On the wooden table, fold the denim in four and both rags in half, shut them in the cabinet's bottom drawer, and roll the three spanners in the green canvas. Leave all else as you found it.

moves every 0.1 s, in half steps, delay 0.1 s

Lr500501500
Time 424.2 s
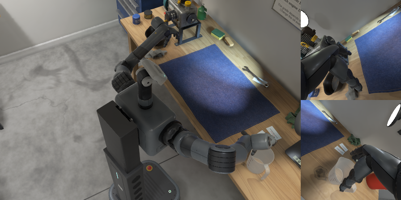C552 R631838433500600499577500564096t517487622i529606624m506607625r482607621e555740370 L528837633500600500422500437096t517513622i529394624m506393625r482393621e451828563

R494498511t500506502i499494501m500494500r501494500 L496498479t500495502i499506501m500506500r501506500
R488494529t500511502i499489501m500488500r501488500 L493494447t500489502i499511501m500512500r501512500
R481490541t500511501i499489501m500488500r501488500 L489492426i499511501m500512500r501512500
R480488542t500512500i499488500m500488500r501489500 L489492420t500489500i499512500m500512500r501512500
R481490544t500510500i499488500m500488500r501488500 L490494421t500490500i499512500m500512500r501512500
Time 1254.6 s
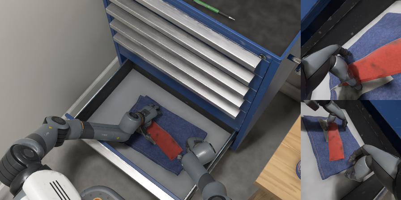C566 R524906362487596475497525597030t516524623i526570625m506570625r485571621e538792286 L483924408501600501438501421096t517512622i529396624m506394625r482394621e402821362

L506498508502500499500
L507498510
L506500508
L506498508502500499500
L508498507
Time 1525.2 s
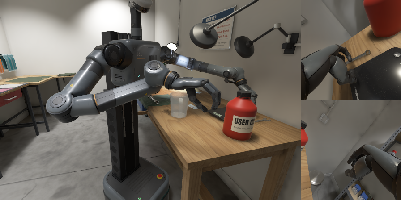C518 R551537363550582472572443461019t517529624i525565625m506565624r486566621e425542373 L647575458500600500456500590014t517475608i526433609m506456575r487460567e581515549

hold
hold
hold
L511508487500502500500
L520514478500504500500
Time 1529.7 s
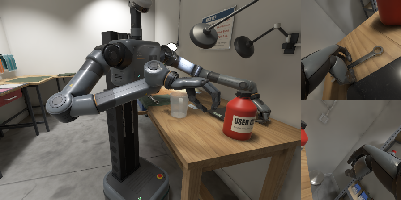C518 R550537363550582472572443461019t517529624i525565625m506565624r486566621e425542373 L659593444500600500465500594014t517475608i526433609m506456575r487460567e587529525

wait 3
Lt499500500
hold
hold
L499502502
hold
Lt501496500i500504500
Lt501495500i500505500
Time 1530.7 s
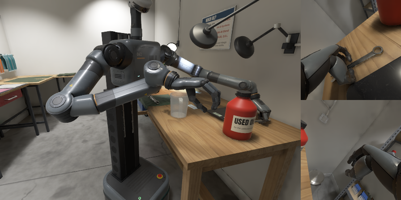C518 R550537363550582472572443461019t517529624i525565625m506565624r486566621e425542373 L659593444500600500465500594014t517475608i526433609m506456575r487460567e587529525

hold
L500502500i499505500
Li500505500
Lt500499500i500505500
L500504500t500502500i500501500
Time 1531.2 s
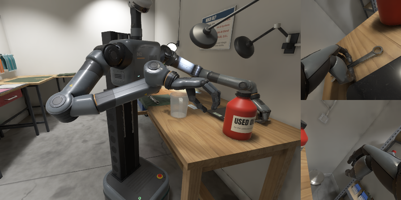C518 R550537363550582472572443461019t517529624i525565625m506565624r486566621e425542373 L659593444500600500465500594005t518470608i525441609m506456575r487460567e587529525

Lt500499499i500502499m500500499r500500499
L502502501t501496498i500504497m500500497r500500497
Lt501493497i500506496
L500502500m500500497r500500497
Lt500492498i499507498m500500497r500500497
Lt501493498m500500497r500500497
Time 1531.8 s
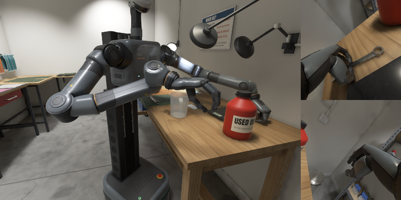C518 R550537363550582472572443461019t517529624i525565625m506565624r486566621e425542373 L660594444500600500465500594003t517469606i525442607m506456572r487460563e587529525

Lm500500497r500500497
Lm500500497r500500497
Lt501497499i500503498m500500497
Li500502499r500499499
L500498500
L501494498i500503499m500500501r500499502
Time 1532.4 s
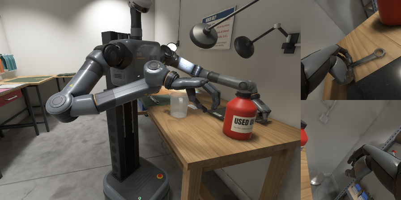C518 R550537363550582472572443461019t517529624i525565625m506565624r486566621e425542373 L659593444500600500465500594003t517469607i525442608m506456567r487459559e587529525

L502488496m500500502
L502482496t501496499i500504498
L502480496t501495499i500505498
L500480496
L500480496t501493498i499506498m500500499r500500499
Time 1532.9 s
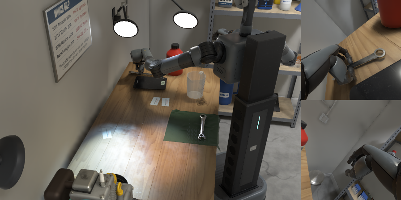C532 R620724811468582547454443568019t517529624i525565625m506565624r486566621e728729745 L486777789500600500489500401003t517469607i525442609m506456568r487459561e514715683

L502482504
L502484504t502491497i500507497m500500497r500499498
L502482504t502490496i499508496r500499498
L500484502
Lt502489495i499508496m500499498r500500498
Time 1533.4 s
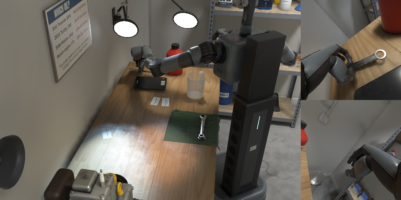C532 R620724811468582547454443568019t517529624i525565625m506565624r486566621e728729745 L487773790500600500489500401002t517468609i525444609m506456566r487458559e513713683

L500498500
hold
hold
L502480494
L502462486500498500500
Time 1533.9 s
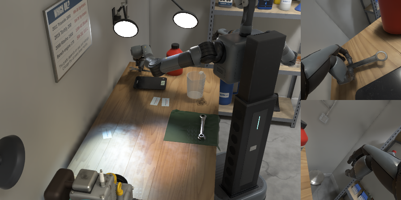C532 R620724811468582547454443568019t517529624i525565625m506565624r486566621e728729745 L487772790500600500489500401002t516468609i525445608m506455564r487458557e513713683

L502456482
L502460480500496500500
L498474468500492498500
L496488452500488498500
L496494442500486500500
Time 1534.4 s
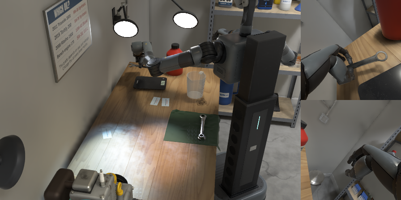C532 R620724811468582547454443568019t517529624i525565625m506565624r486566621e728729745 L487762785500600500493500400002t516468609i525445608m506455564r487458557e510709675

L496494442500486500500
L496496444500488500500t503489494i499506498m500500499r500499499
L496496446500488500500
L496496444498486500500e498462446
L496496442500486500500e500458446
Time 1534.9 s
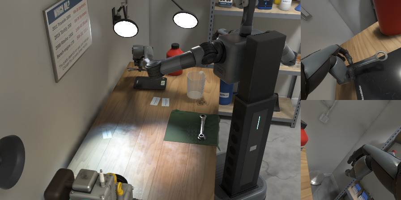C532 R620724811468582547454443568019t517529624i525565625m506565624r486566621e728729745 L485761769500600501506501400002t516468609i525445609m506455564r486457556e509704658

L496496442500488500500
L498496442500488498500
L496494444500486498500
L498496448500486500500
L500496470
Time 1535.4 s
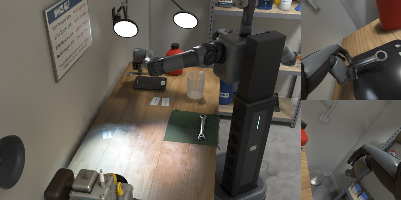C532 R620724811468582547454443568019t517529624i525565625m506565624r486566621e728729745 L484760753500600501519501402002t516468609i525445609m506455563r486457556e510692644

L500498490t504489493
hold
hold
B499500500
B492500500
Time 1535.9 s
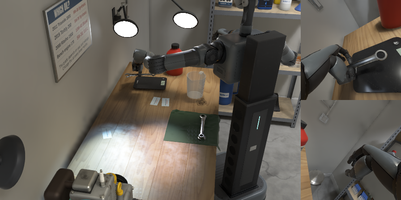C532 R620724811468582547454443568019t517529624i525565625m506565624r486566621e728729745 L484760749500600501522501402002t517469609i525445609m506455563r486457556e511688641

B478500500
L502496496500500500500 B463500500
B451500500
B445500500
B444500501
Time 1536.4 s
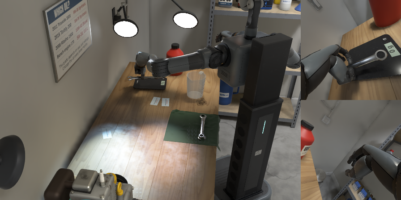C532 R626724798468582547453443568019t517529624i525565625m506565624r486566621e734729732 L490760737500600500522500402002t517469609i525445609m506455563r486457556e517688629

L500500500 B449500501
B457500500
B470500500
B486500500
B496500504
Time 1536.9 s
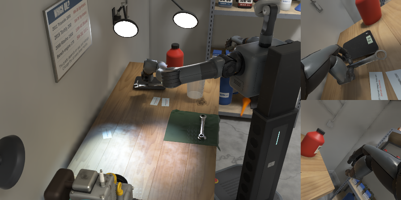C532 R637724774468582548454442567019t517529624i525565625m506565624r486566621e744729710 L501760712500600501522501402002t517469609i525445609m506455563r486457556e527688605

B496500512
B491500523
L502496492 B485499534
R502492488 Li499505498 B481499543
L500496494 B477499551
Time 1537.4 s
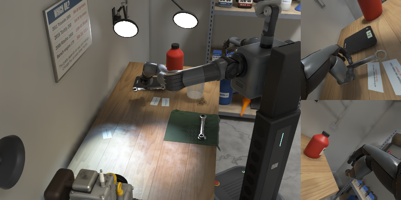C532 R628724768464582544448443564019t517529624i525565625m506565624r486566621e740729712 L497760696500600500530500404002t517469609i525445609m506455563r486457556e534688587

B473499557
R498502502 L500500500 B470498564
B468498570
B466498574
B464497576
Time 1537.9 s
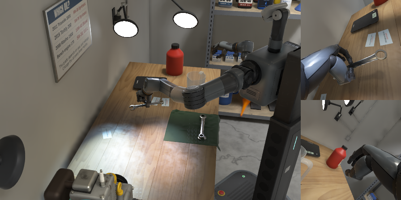C532 R608724748456582536436443552019t517529624i525565625m506565624r486566621e730729716 L495760649500600500549500413002t517468609i525444609m506455563r486457556e552688554

B463497580
L502498500 B463497581
B464497578
B464497577
B466497573
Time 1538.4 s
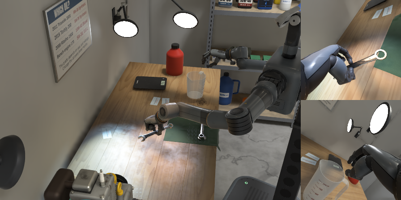C532 R588724712447582521424443530019t517529624i525565625m506565624r486566621e713729718 L509760585500600500573500431002t517468609i525444609m506455563r486457556e592687511

B468498568
B470498562
L498498504 B473498557
B477498550
R500500502 B481499541
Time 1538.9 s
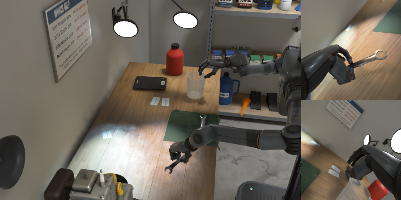C532 R580724675443582506418443508019t517529624i525565625m506565624r486566621e698729716 L539760532500600500589501454002t517468609i525444609m506455563r486457556e642688482

B485499531
R500502504 L498498504 B489499522
B494499514
R500500504 L498500504
hold
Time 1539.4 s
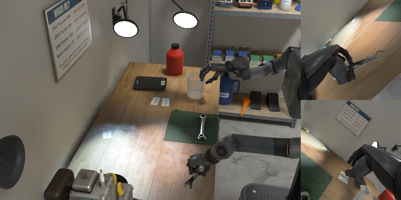C532 R580724664443582501418443501019t517529624i525565625m506565624r486566621e695729715 L552760517499600500592501462002t517468609i525444609m506455563r486457556e655688477

hold
hold
hold
hold
hold
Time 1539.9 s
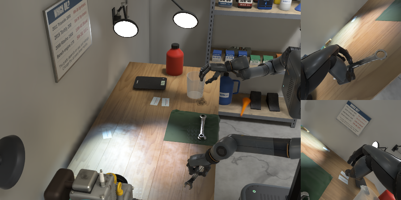C532 R579724664443582501418443501019t517529624i525565625m506565624r486566621e695729715 L552760517500600500593500462002t517468609i525444609m506455563r486457556e655688477

hold
hold
hold
R510506502t500495500i500505500m500505500r500504500 L506498528500496500500 B500500500
R520514504500502502500t500490500i501510500m500510500r499510500 L510498556500494500500
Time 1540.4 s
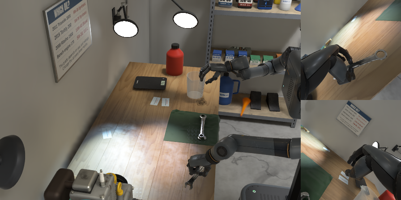C532 R579724664443582501418443501019t517529624i525565625m506565624r486566621e694729715 L552760517500600500593500463002t517468609i525444609m506455563r486457556e655688477

R524518504500502504500 L512498568500492500500
R522518504500502504500m500506500 L512498568500492500500
R520518504500502504500 L512500568500494500500
R520518504500504502500i500501500 L512500566500494500500
R522518504500502502500 L512498566500492500500
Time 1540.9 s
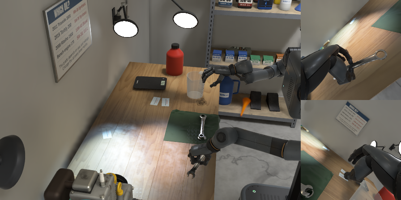C532 R585729665440580502420440502039t517519624i526574625m506575624r485575621e704731712 L555760535500600500595500469002t517468609i525444609m506455563r486457556e653696478

R524516504500502504500 L512500566500492500500
R524518504 L512500568500492500500
R522518504500502502500 L512498568502492500500
R520518504500502502500 L512498566500494500500
R520518504500502504500 L512500566500494500500
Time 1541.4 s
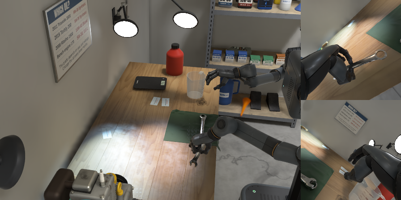C532 R591733666438579503421438504040t517519624i526575625m506575624r485575621e714733708 L558760553500600500597500476002t517468609i525444609m506455563r486457556e648708483

R522518504500502504500 L512500566500492500500
R522518504500502502500 L512500566500492500500
R522518504500502502500e536498482 L512498566500494500500
R522518504500504504500t500497500i500503500m500503500r500502500e538498478 L512500568500494500500
R524524500500504504500t500495500i500505500m500505500r500505500e542504466 L512500566500492500500
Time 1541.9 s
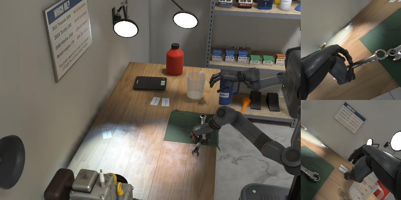C532 R597738666436577504423436505040t517519624i526575625m506575624r485575621e724733702 L562760572500600500598500483002t517468609i525444609m506455563r486457556e640719492

R526528496500504504500 L514502564502492500500
R528532494500504506500m500503500 L514502562502492500500
R526530494500504506500 L514502560500492500500
R526530496500504506500 L514502562500492500500
R526530496500502506500 L514502564500494500500t503488493
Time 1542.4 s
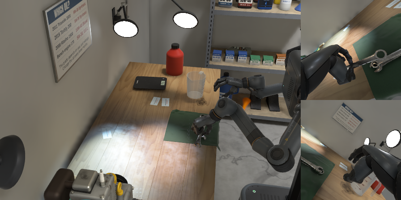C532 R605746665432573507427432508049t517514624i527580625m506580624r484580621e739736685 L566761591500600500600500491002t517468609i525444609m506455563r486457556e631729508

R528532496500502506500 L514502564500494500500e470516552
R526530494500504506500e541500400 L514502564500492500500e472514554
R524526494502504506500e531496402 L512502558500492500500e478514554
R524526494502504504500e526486448 L512502556500494500500e482512550
R524530496500502504500e518476526 L512502556500494500500e482510552
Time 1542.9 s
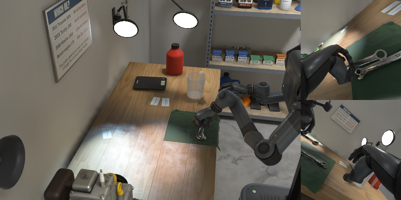C532 R611754664429570510431429510049t517514624i527580625m506580624r484580621e748736664 L569761606500600500600500497002t517468609i525444609m506455563r486457556e625732520

R524530496500502506500e511470578 L514500560500492500500e484510556
R520526498500502506500e503474574 L512502554
R514520498500500504500e496484552 L508504540
R508514496500500504500 L506506528
R506514494500500506500 L506506524
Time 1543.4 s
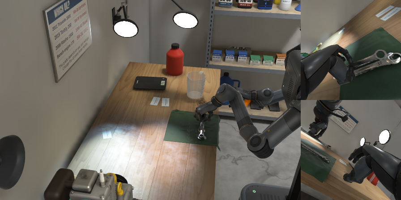C532 R616761663427567512434426511049t517514624i527580625m506580624r484580621e751729677 L572762619500600499600500501002t517468609i525444609m506455563r486457556e621734533

R508514498 L506504526
R508514500502500504500 L506506528
R506512500502500504500 L506504522
hold
hold
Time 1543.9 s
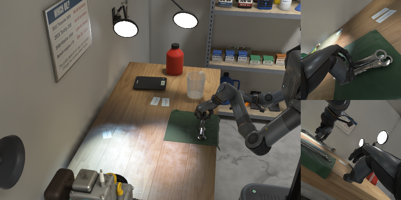C532 R618764663424564512437423510049t517514624i527580625m506580624r484580621e749728683 L574764625500600499600500501002t517468609i525444609m506455563r486457556e621735539

hold
L500506498500498496500
L498514496498496492500
L498520496496496492500
L498520494496498492500
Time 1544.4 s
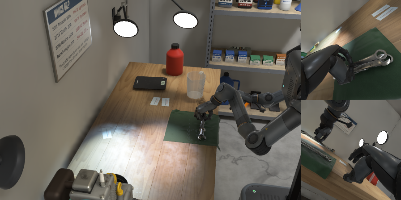C532 R618764663424564512437423510049t517514624i527580625m506580624r484580621e749728683 L574766625504600499600496503002t517468609i525444609m506455563r486457556e621736540

L498518494496498490500
L498516494496496490500
L498510498
hold
hold
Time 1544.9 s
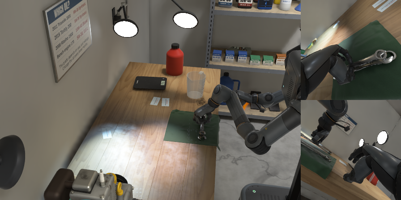C532 R618764663424564512437423510049t517514624i527580625m506580624r484580621e749728683 L573770623511599496599490506002t517468609i525444609m506455563r486457556e621736541

hold
L500500500
L500502500
L500504500
L500504500
hold
L502502500
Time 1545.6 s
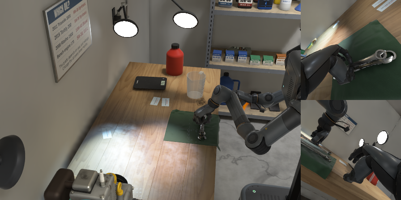C532 R618764663424564512437423510049t517514624i527580625m506580624r484580621e749728683 L573771624510599496599490505002t517468609i525444609m506455563r486457556e621736541

L502504500
L500504500500502500500
L500504500
L500504500
L500504500
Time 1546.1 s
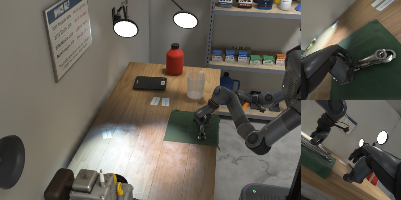C532 R618764663424564512437423510049t517514624i527580625m506580624r484580621e749728683 L574772624510599496599490505002t517468609i525444609m506455563r486457556e622736541

L500502500
L500502500
L500504500
L500504500
L500502500
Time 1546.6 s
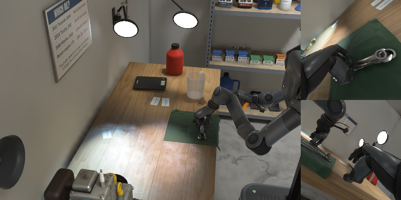C532 R618764663424564512437423510049t517514624i527580625m506580624r484580621e749728683 L574773624510599496599490505002t517468609i525444609m506455563r486457556e622737541

L500502500
L500504500
L500504500
hold
hold
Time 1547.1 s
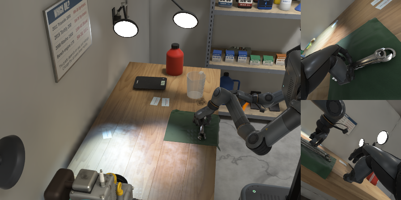C532 R618764663424564512437423510049t517514624i527580625m506580624r484580621e749728683 L573774624510599496599490505002t517468608i525442610m506455563r486457556e622737541

L500500500
hold
hold
hold
hold
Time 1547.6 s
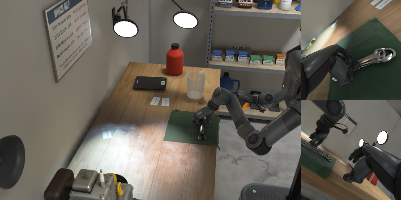C532 R618764663424564512437423510049t517514624i527580625m506580624r484580621e749728683 L573774624510599496599490505003t517468608i525442610m506455563r486457556e622737541

hold
Lt502492496i500507497
Lt501497499i500502499
Lt500501500i500499500
Lt500501500i500498500
Lt500502500
hold
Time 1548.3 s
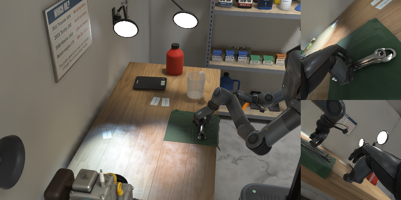C532 R618764663424564512437423510049t517514624i527580625m506580624r484580621e749728683 L573774624510599496599490505004t517469608i525441610m506455563r486457556e622737541

Lt500503500i500498500
Lt500501500i500496500m500501505r500502504
Li500497499m500500506r500503506
Lt500499500m500500506r500502507
Lt500501500i500498499m500500506r500501506
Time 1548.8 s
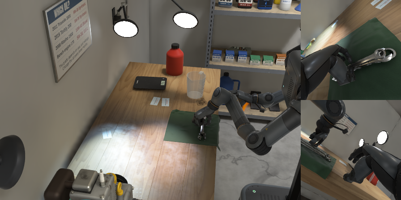C532 R618764663424564512437423510049t517514624i527580625m506580624r484580621e749728683 L573774624510599496599490505008t517471608i525438610m506456567r487459559e622737541

Lm500500505r500500505
Lm500501505
hold
Lt500503500i500498500
Lt500504500i500497500
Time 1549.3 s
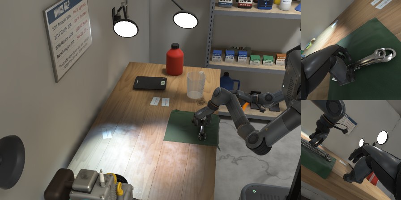C532 R618764663424564512437423510049t517514624i527580625m506580624r484580621e749728683 L573774624510599496599490505009t517471608i526436609m506456575r487460566e622737541

hold
Li500498500
Lt500502500i500497500
Lt500503500i500496500
Lt500503500
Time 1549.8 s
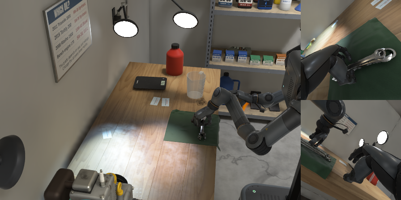C532 R618764663424564512437423510049t517514624i527580625m506580624r484580621e749728683 L573774624510599496599490505015t517476608i526432609m506457575r487460566e622737541

hold
hold
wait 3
L502486500500502502500t500501500i500499500
L502474500502504504500
L500468498502504506500
